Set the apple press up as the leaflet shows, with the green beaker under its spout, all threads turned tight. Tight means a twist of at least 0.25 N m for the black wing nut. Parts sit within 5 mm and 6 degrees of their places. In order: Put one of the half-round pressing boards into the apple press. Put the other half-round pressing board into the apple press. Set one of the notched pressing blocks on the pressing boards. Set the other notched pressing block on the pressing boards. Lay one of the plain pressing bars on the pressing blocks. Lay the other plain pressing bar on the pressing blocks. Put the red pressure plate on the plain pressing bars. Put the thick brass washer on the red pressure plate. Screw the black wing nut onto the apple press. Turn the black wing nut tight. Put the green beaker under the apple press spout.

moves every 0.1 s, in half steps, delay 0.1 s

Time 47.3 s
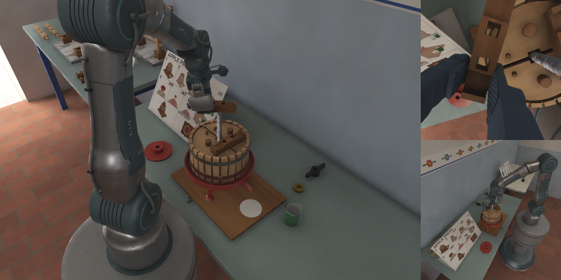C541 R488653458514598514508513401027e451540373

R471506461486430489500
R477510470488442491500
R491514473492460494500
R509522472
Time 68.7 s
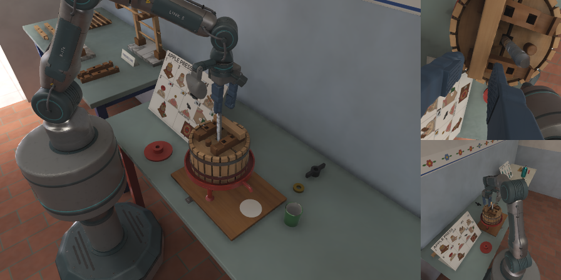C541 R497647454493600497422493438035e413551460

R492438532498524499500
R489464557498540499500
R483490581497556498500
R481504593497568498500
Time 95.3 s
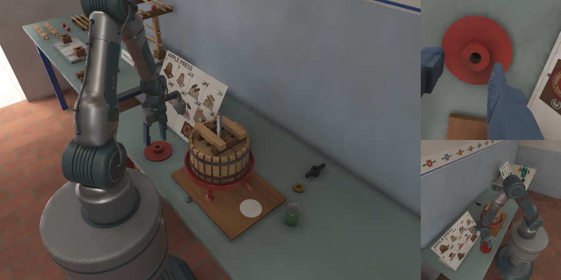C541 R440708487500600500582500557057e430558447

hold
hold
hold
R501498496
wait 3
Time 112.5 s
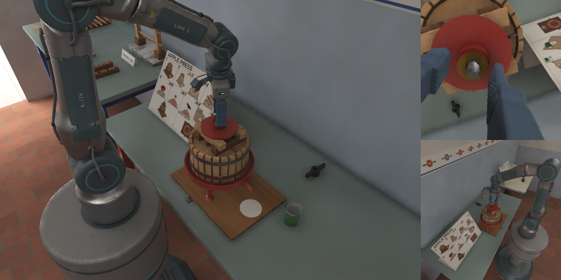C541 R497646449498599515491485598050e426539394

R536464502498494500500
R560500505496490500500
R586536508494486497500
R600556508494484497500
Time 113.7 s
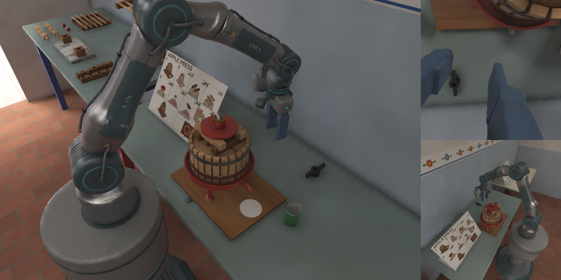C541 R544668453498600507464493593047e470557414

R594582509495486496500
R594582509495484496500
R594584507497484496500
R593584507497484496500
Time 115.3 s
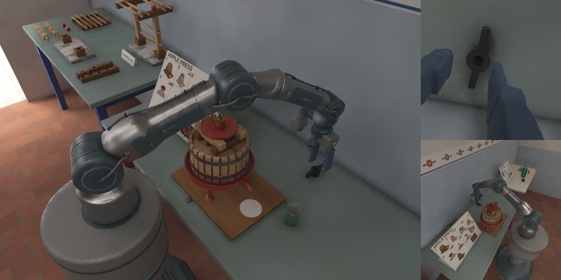C541 R586713457500600500444500583047e507607425

R497550501
R498538496
R501520496500500500460
R501506496500500500460
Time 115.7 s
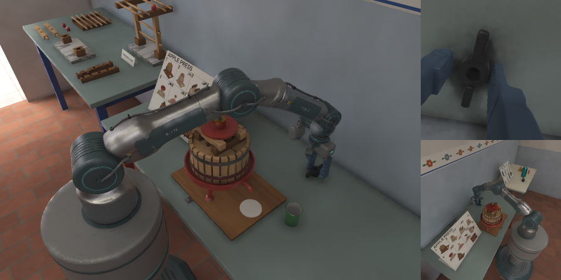C541 R586721457500600500444500583047e508612425

R498500499500500500460
R498496499501500498460
R497496501501500498490
R497496501500500500490
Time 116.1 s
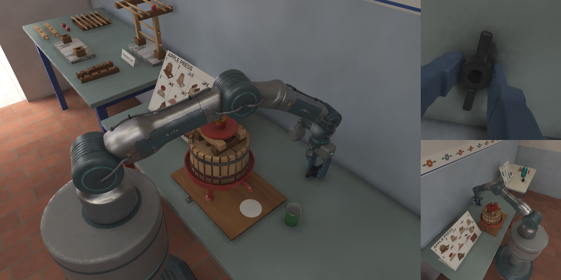C541 R587722456500600500444500583035e508613425

R497492501500500500490
R497476501
R494452498500496500500
R476422496500484500500
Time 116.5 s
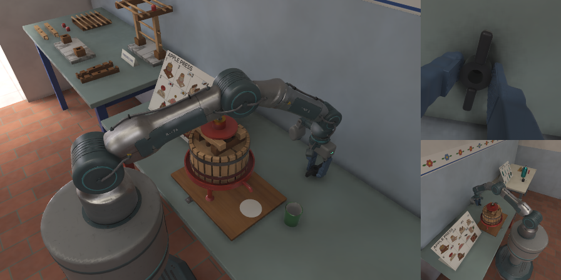C541 R587720456500600500444500583035e508612425

R452402491498472499500
R431392488498460499500
R421394485499452502500
R416400485499448501500
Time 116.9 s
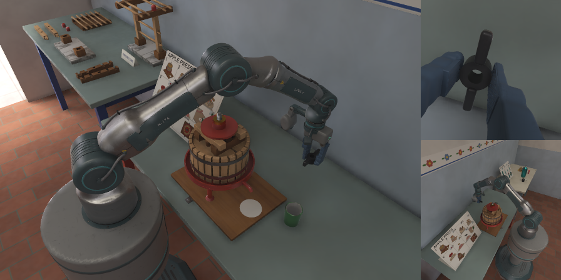C541 R577701454501600500427501569035e501593423

R417400486498446501500
R415400487498446501500
R415400484499446503500
R414402484499446503500
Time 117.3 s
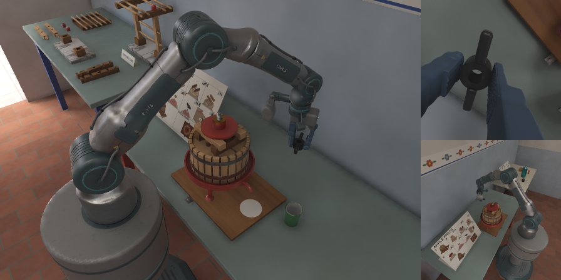C541 R560682452501600501407501537035e486572419

R412404484499444503500
R406408483498440500500
R403412483498438500500
R401414481498438502500
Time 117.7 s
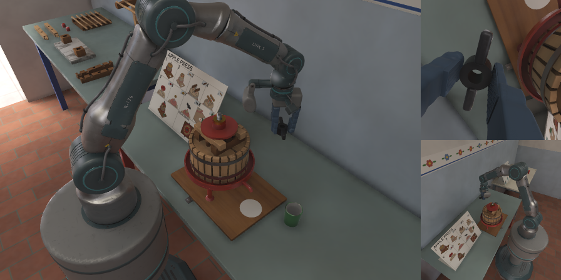C541 R540662448501600501400501493035e463553411

R401416482498436502500
R400416481498436502500
R397418481499436502500
R397422481499434502500
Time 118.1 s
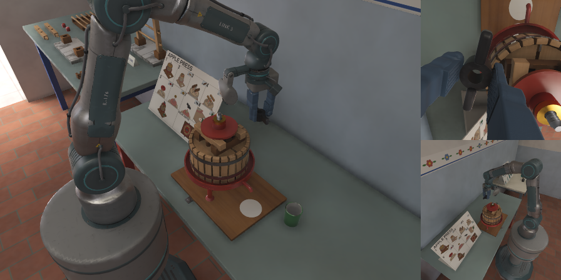C541 R523648444501600500410501456035e448545405

R395430481499432502500
R397450481499434502500
R406472483499440501500
R434496487498458501500
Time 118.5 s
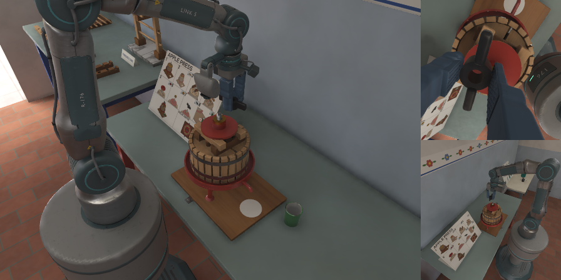C541 R502636440500600500439500420035e428540395

R462510494499476503500
R487512498501490502500
R496504500
hold
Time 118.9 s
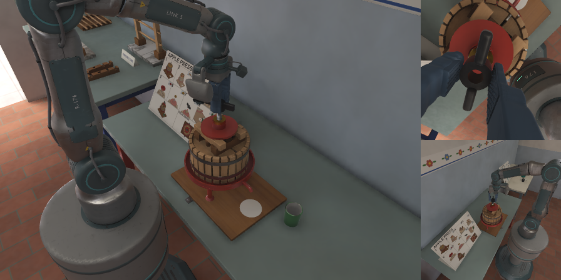C541 R496638439500600500453500412035e422539392

R496496497
hold
R499500498
R497504499
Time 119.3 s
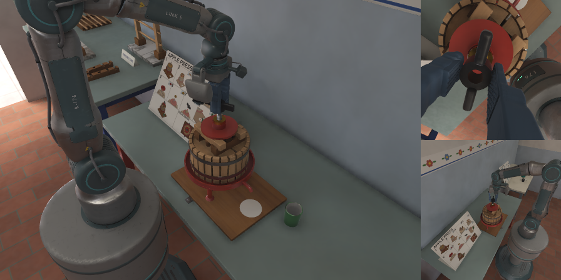C541 R495638439500600500453500412035e421539391

R497508499
R497510499
R499510498
R499510498
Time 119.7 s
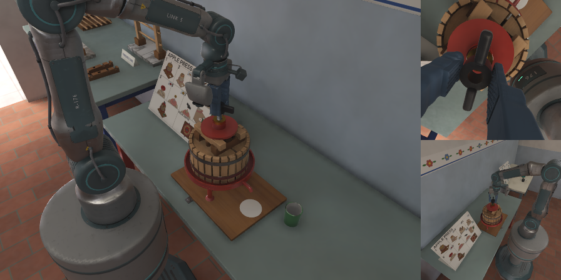C541 R495641439500600500453500412035e422539392

R497508499
R497508499
R497506499
hold
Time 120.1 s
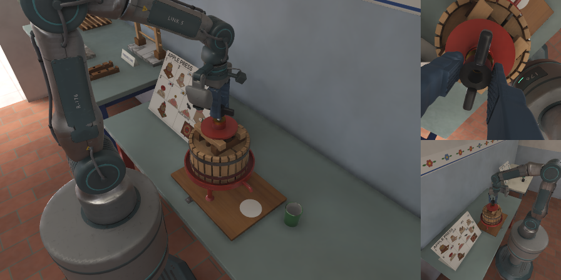C541 R495643439500600500453500412035e423539393

R497500499500512500500
R494500501500536500500
R491500505500564500500
R488500508500586500500
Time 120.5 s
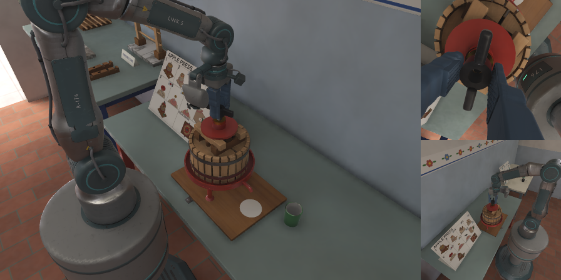C541 R495643440500600500439500420035e423539393

R488500510500598500500
R490498512502604501500
R493498512502604501500
R495498513502604501500
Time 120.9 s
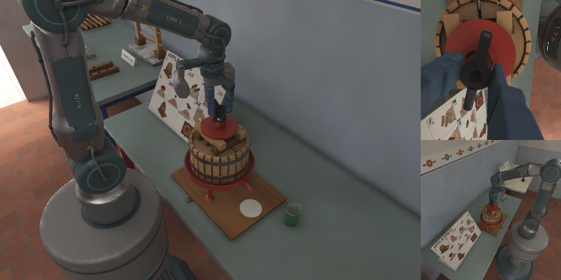C541 R493643442500600500403500477035e423539393

R498498514502604500500
R500498514502604500500
R503496512502604500500
R506496510500604500500
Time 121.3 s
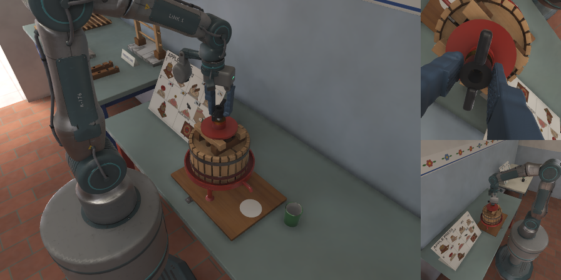C541 R494643446500600500417500555035e425539394

R508496509500604500500
R510496507500604500500
R509496504500594500500
R508496502500580500500
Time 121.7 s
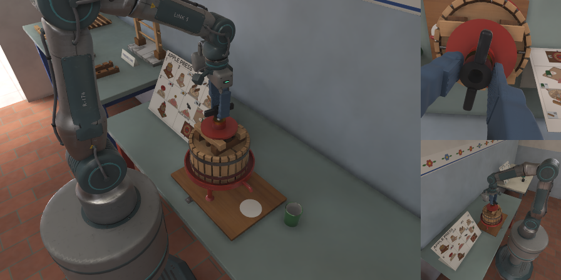C541 R497643447499600500472500596035e427540396

R504496501500556500500
hold
hold
hold
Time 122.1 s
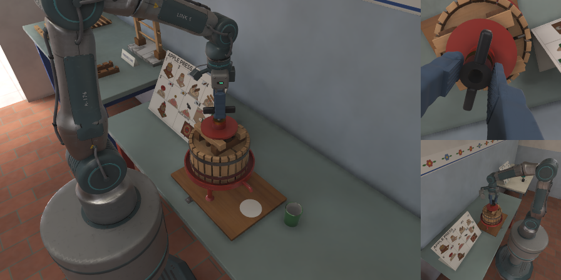C541 R498643448499600500496500600035e428540397

R496498500500500500540
R496498500500500500540
R496498500500500500540
R498498498500500500536
hold
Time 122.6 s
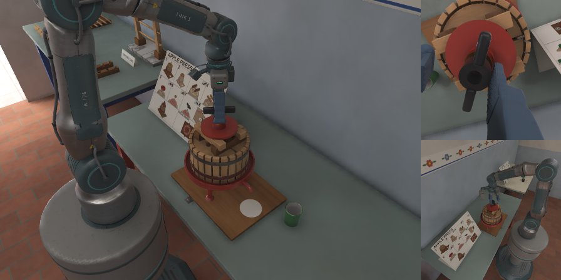C541 R497643448499600500497500600081e428540397

hold
R504492508
R511482522500500498500
R529480523
